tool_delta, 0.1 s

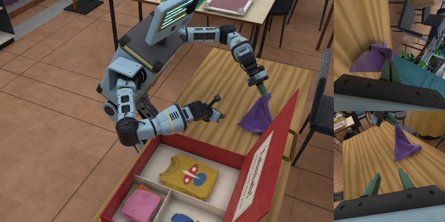R 251 1043 1133, 57 59 58, 70 2 -71, 50. L 515 1053 1283, 44 68 -58, 41 -73 -54, 3. Base. Camera 2056, 0 67 74, 100 0 0

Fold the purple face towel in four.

R500500500500500500500 L500509477502495504499 B500500500
